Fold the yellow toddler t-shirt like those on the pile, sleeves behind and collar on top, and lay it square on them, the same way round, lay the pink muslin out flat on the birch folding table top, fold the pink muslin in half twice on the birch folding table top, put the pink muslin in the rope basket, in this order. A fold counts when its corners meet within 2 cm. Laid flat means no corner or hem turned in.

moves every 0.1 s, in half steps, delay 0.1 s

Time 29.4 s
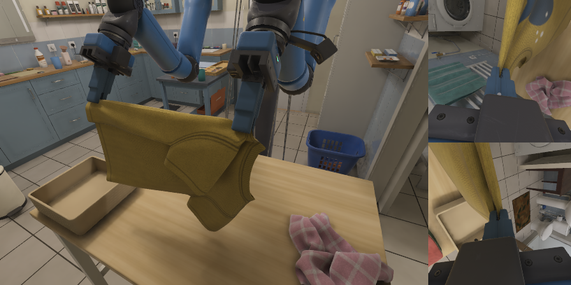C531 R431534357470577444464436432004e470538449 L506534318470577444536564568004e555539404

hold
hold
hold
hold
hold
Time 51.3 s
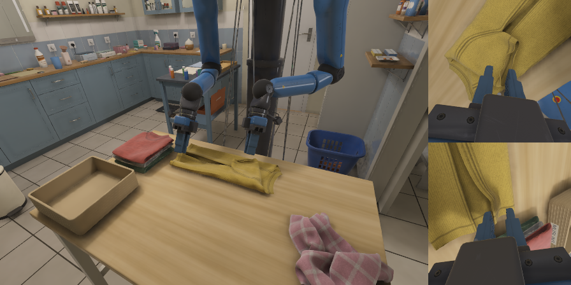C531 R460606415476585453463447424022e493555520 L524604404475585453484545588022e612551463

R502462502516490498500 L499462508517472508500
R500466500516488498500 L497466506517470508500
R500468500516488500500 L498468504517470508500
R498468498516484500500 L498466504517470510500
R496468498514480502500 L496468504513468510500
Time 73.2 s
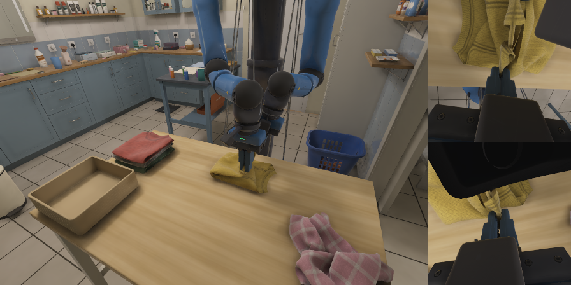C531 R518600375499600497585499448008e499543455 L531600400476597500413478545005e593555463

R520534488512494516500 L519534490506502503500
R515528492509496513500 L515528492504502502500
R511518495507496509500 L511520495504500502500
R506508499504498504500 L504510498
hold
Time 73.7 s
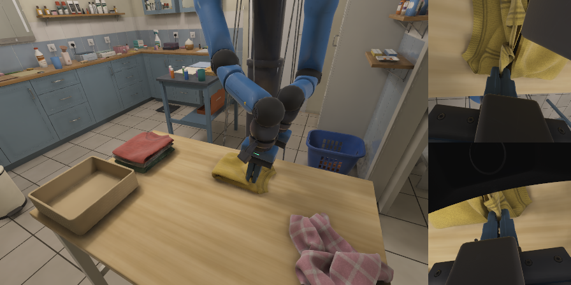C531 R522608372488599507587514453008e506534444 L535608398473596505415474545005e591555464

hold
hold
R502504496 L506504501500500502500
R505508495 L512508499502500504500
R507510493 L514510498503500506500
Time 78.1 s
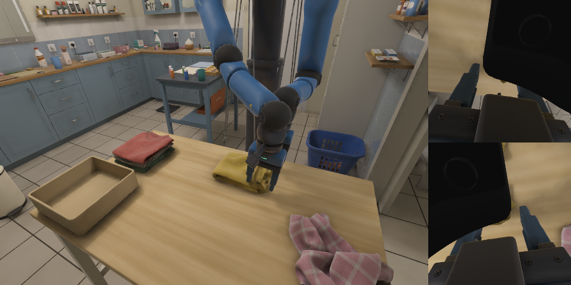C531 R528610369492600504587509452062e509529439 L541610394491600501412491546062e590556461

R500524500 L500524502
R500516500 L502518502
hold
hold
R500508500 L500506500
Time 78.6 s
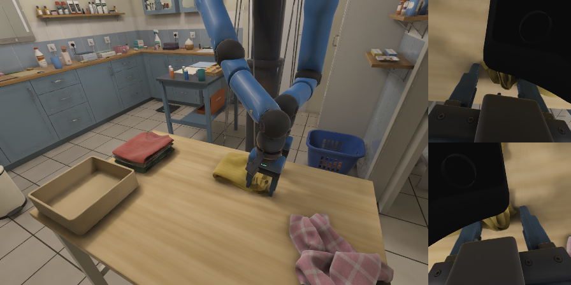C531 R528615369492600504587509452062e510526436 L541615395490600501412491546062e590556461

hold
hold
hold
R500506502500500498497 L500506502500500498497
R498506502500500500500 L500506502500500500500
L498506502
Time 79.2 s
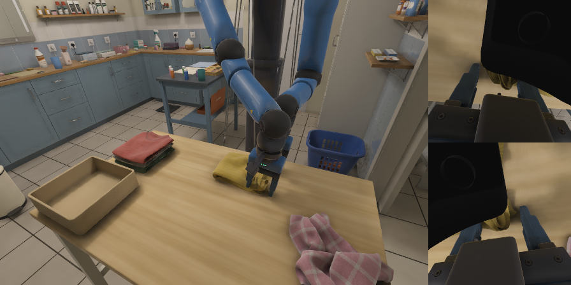C531 R528615369491600504587510452062e510526436 L541615394490599501412491546062e590556461

R498506502500500500500 L498506502502500500497
R496506504 L498506504
R496506504500500500497 L500506502502500498497
L498506504
R496506502502500500497 L498506502502500500497
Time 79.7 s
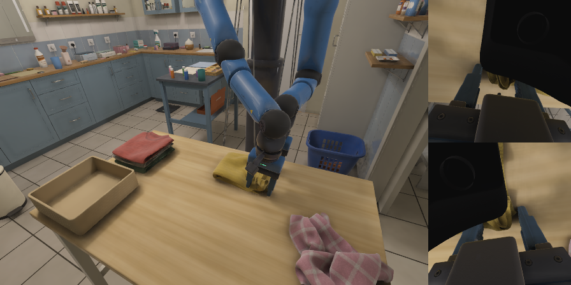C531 R527615369490599505587511452056e510526437 L540615395488599502412489546053e590556461

R496506504 L498506502
R496506504500500500497 L500506502500500500497
R496506504500500502500 L498506504
R496506502502500502497 L498506504502500500497
R496506502
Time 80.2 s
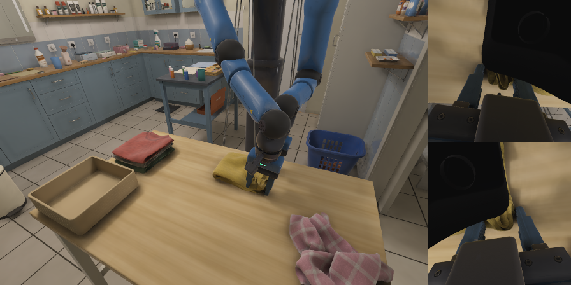C531 R526615370489599505587513452050e510526436 L540615395487599502412488546048e590556461

R496506504500500500497 L498506502502500500497
R496506504500500500500
R496506504502500500497 L498506504502500500497
L498506504
R496506502500500500497 L498506502502500500497
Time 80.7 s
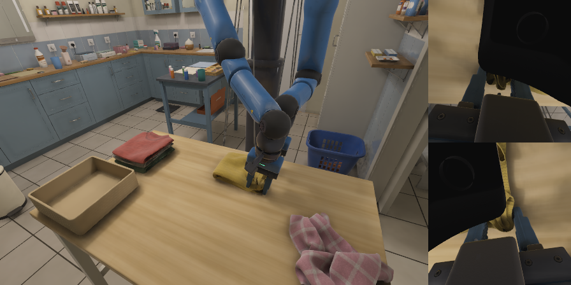C531 R525615370487599507587514452043e510525436 L539615396486599503412486546040e590556461

R496506504 L498506504
R496506504500500502497 L498506504502500500497
R496508504502500502500
R496508504502500500497 L498506502502500500497
R494506503
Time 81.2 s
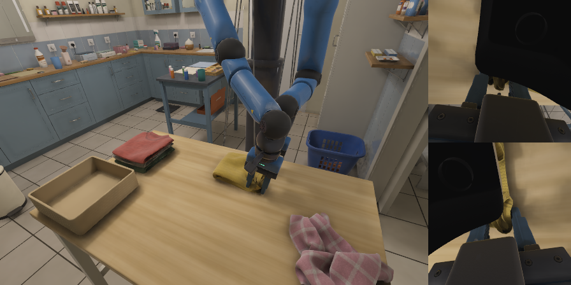C531 R525615371486599507587516452038e510525435 L538615396485599504413485546035e590556461

R496506504500500500497 L498506502502500500497
R496506504502500502500 L496506504
R494508503502500502497 L498506504500500500497
L498506502502500500500
R496506504500500500497 L498506502502500500497
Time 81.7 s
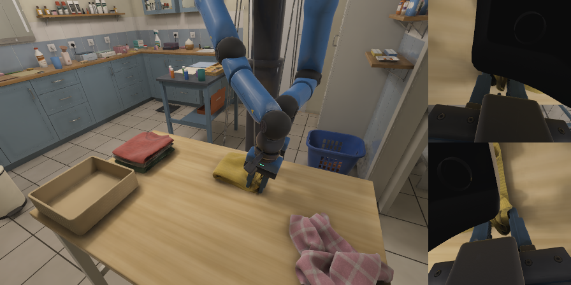C531 R524615371484598508586518453031e510524435 L537615397483598504413483546028e590556461

R494506503 L498506504502500500500
R494508503502500502497 L498506504502500500497
L498506502502500500500
R496508504502500500497 L498508502502500500497
R496508504500500500500
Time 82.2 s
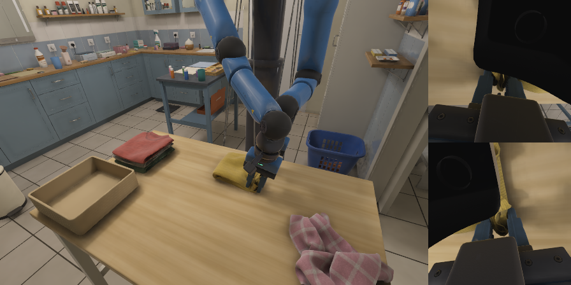C531 R523615371483598509586519453026e510524435 L537615397482598505413481546024e590556461

R496508502500500500497 L500506502500500500497
hold
R498508502500500500497 L500508502502500498497
hold
R498508502500500500497 L500508500502500498497
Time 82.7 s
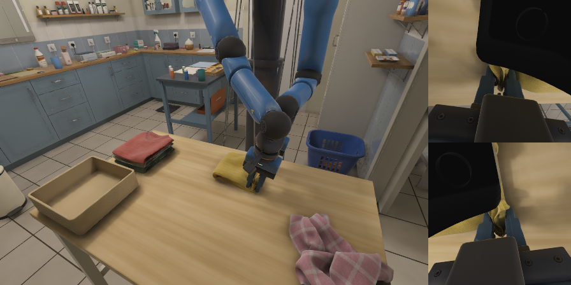C531 R523615371483598509586519452021e510524435 L536615397481598505413481546019e590556461

R496508502500500500490 L500506500500500498490
R496506504500500500490 L500506502500500498491
R494506503500500498493 L500506504502500498494
R496506504500500498493 L500506502502500498494
R496508504502500500495 L500506502500500498494
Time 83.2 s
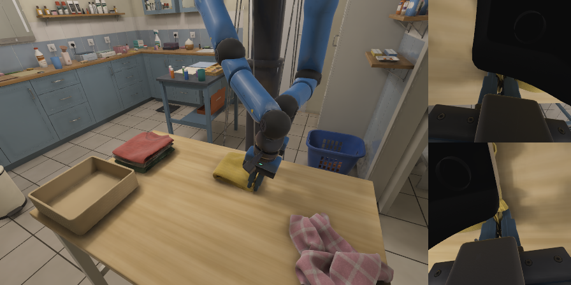C531 R523615371483598508586519452011e510525436 L536615397481598505413481546012e590556461

R498508504502500500495
R498508504500500500495 L502508502502500498495
L502508502502500500495
L502508502502500500495
hold
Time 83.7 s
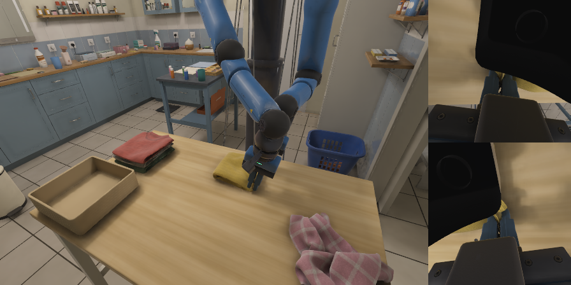C531 R522614372483598508586519452009e510526436 L536615397481598505413481546009e590556461

hold
R496498504 L498496504498500496500
R493486505498500498500 L495484505496500496500
R491472505495500495500 L491470507495500495500
R489458507495500495500 L489458509493500495500
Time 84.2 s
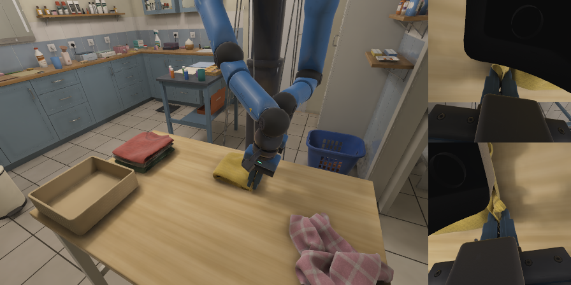C531 R522613372484598508586518452008e508529439 L535613398482598504413482546008e591556462

R487452509495500495500 L487452509492500497500
R485452510495500495500 L487454509492500497500
R483454510493504495500 L487456507490504497500
R481456508489508495500 L486456502486508498500
R477458507486512496500 L486458502484510498500
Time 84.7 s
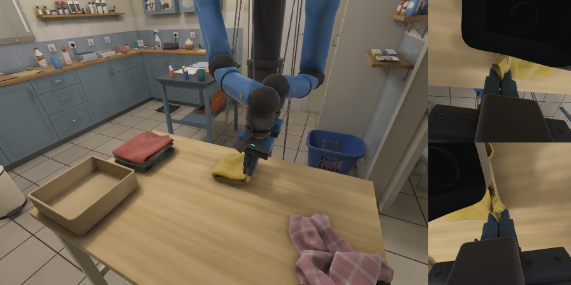C531 R519601374489599501586510450007e503539450 L532601400486599496413489548008e593556461

R475458509486514498500 L486460502484514498500
R473460511486516498500 L486460502484516498500
R470462513486516498500 L486462502484516498500
R466462512486516498500 L484462500484516498500
R466464512486514496500 L484464498484514498500
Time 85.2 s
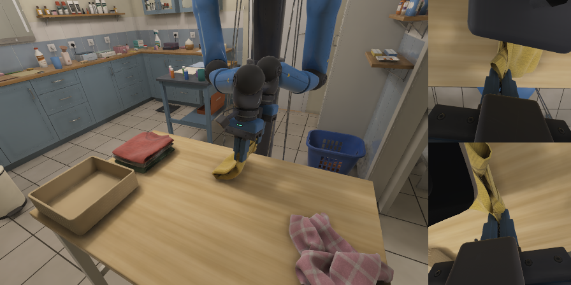C531 R512589376491599489579500439007e499546459 L528589400486597482420499560008e595556460

R473472509488512497500 L486472498486512498500
R479482508492510499500 L490482501490508501500
R487492505 L496490500
L500496500498502500500
hold
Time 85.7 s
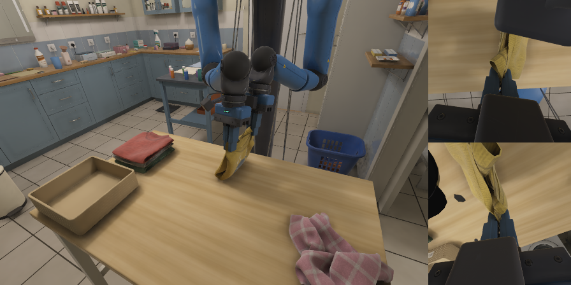C531 R505583379492598481573493432007e495549465 L525583400484595473426506567008e595556459

hold
hold
hold
hold
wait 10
R494494501496506500500 L498494498498506500500
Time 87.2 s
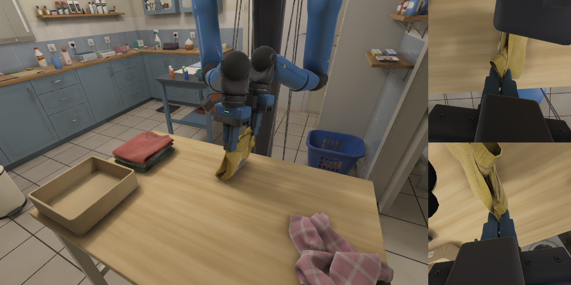C531 R505583379491598481573493432007e495549465 L525583400485595473426507567008e595556459

R487488505492512499500 L496488496494512497500
R481484508490516497500 L495482493490516497500
R475480507488520497500 L491480491488522497500
R471476507488524497500 L487478488488524497500
R471478507488524497500 L486476486488524497500
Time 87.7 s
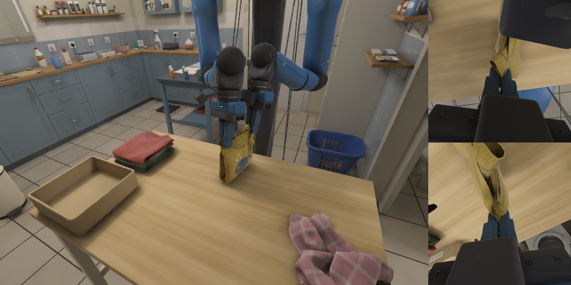C531 R501579380491596475564487424007e494550468 L523580398483594469435513575008e594556458

R471478505488524497500 L484476484486524496500
R469478504488524497500 L484478482486524496500
R469478504486524496500 L482478482486524496500
R469480504486524496500 L480478482487524494500
R467480504488524497500 L478478481489524495500
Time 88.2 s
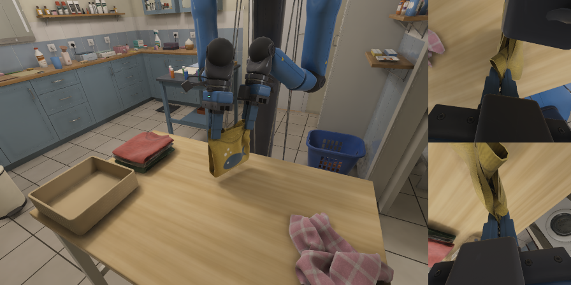C531 R493573381488594467545475414007e492552473 L519573394478590463454524585008e591556456

R468480502488524497500 L478478481488522497500
R468480500486524496500 L476480479486522496500
R468480502487524494500 L477480477487524494500
R468480500487522494500 L475478477487522492500
R468480498487522494500 L473478475487520492500
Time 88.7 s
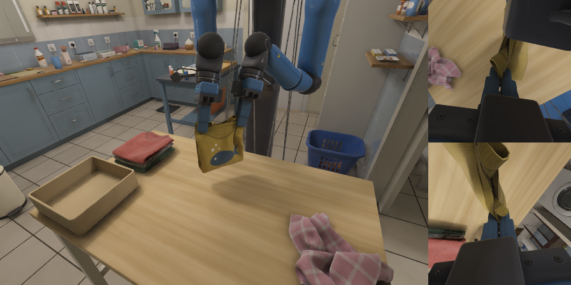C531 R484568382484590459523463410007e490553476 L513568388474587458475537590008e585557452

R466478498487524492500 L469478472487522490500
R464478496487524492500 L465478470485522490500
R462478494487522494500 L462478467485520490500
R463480492487522494500 L460478465487520490500
R461482491487522492500 L458478465487520490500
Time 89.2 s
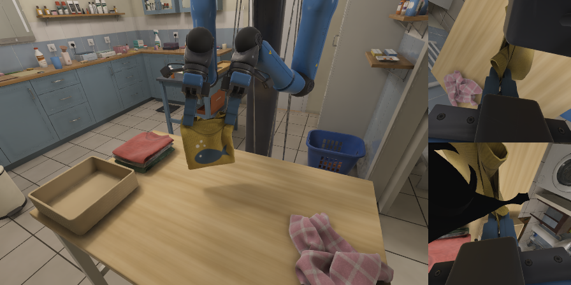C531 R475562381480585452501451413007e488554477 L503562380473583452497549587008e576556445

R461482489487522492500 L458482465485520490500
R461482487487522494500 L456484465485522490500
R461486487487522494500 L456484465487522490500
R461488487487520494500 L456488465487518490500
R459490485487520494500 L454490462485516492500
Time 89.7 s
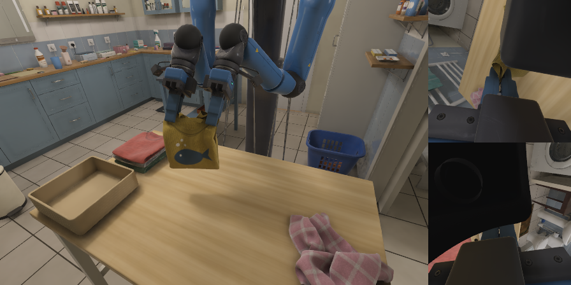C531 R464557378475580446480441422007e486553476 L491557370471580447519559579008e565554438

R458492481487518494500 L452492464485514492500
R458494479488514497500 L452494464487512492500
R466496482490512497500 L459496469489510495500
R475496487492510497500 L472496479492508497500
R489498493 L487496490496504500500
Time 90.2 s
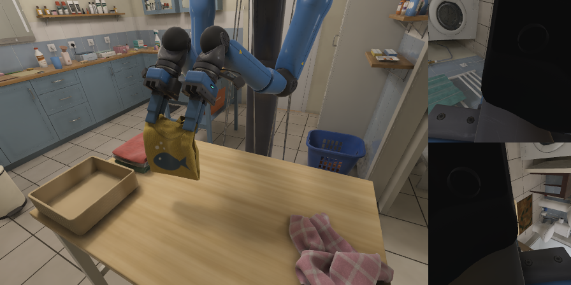C531 R453556373470575442465434433007e483553474 L479556360470575442533566568008e555550432

L498498498498502500500
hold
R500498502
L500500500
hold
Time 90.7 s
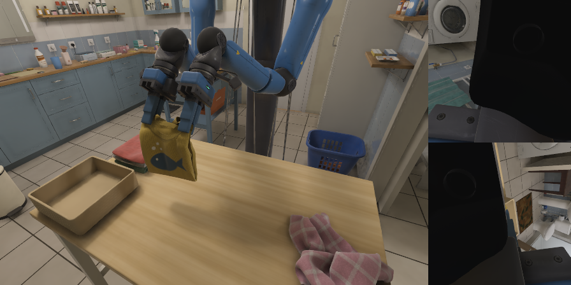C531 R451555372469575441464433435007e483552474 L477555358469574441535567566008e554550432

B499495500
B498487500
B496479500
B494472500
B492464500
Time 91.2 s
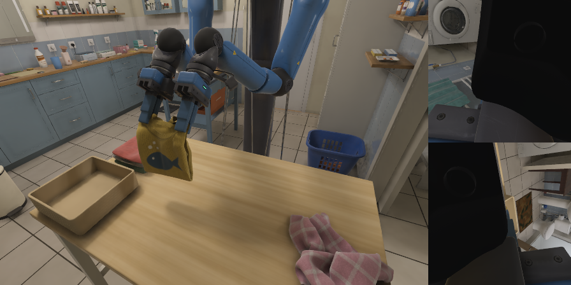C531 R448555374469575441464433434007e479552477 L474556361468574441534567566008e550550435

B491458501
B490454501
B489452500
B489450500
B489450501
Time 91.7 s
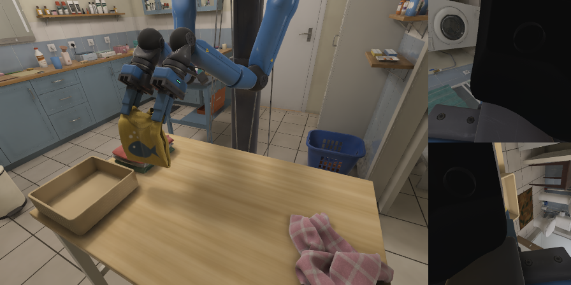C531 R429555390469575441464433435007e461552493 L455555377469574441535567566008e532550450

B490452501
B490455500
B491460500
B493466500
B495474500
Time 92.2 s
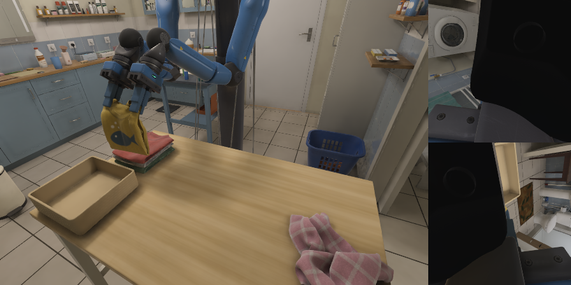C531 R409556408469575441464433435007e441552509 L435555394469574441535567566008e512550467

B496482501
B497490501
hold
hold
hold
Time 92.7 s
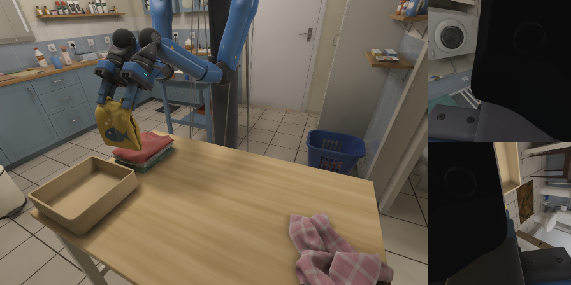C531 R403555413469575441464433435007e434552515 L428555400469574441534567566008e506550473

hold
hold
hold
hold
hold
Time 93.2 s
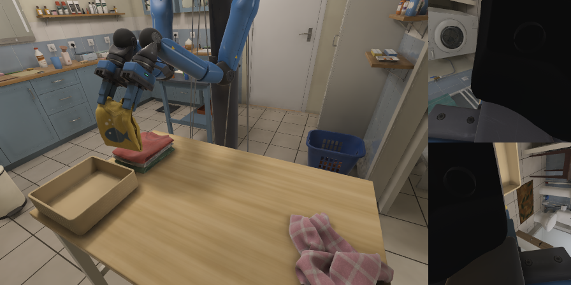C531 R403556413469575441464433435007e434552515 L429555399469574441534567566008e506550473

hold
hold
hold
hold
hold
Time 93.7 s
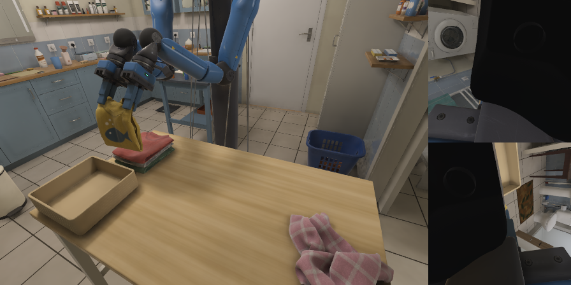C531 R403555413469575441464433434007e434552515 L429555399469574441534567566008e506550473

hold
hold
R495508495 L495508495
R489518491 L489518491
R485526490498500502500 L485526490498500502500
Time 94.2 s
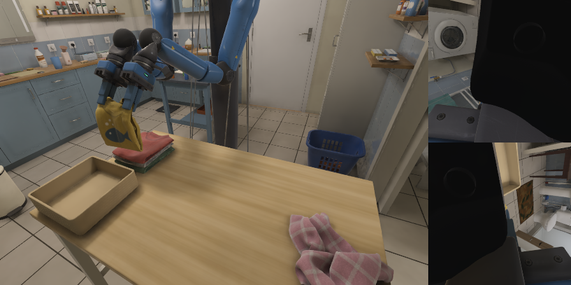C531 R403556412469575441464433435007e434552515 L428556399469574441534567566008e505550473

R487532492496500502500 L485532492496502502500
R494534499496500502500 L492534499496502502500
R501530506494502503500 L501530506494500503500
R510528519492502503500 L510528517492500503500
R515526528492500503500 L517526528492500503500
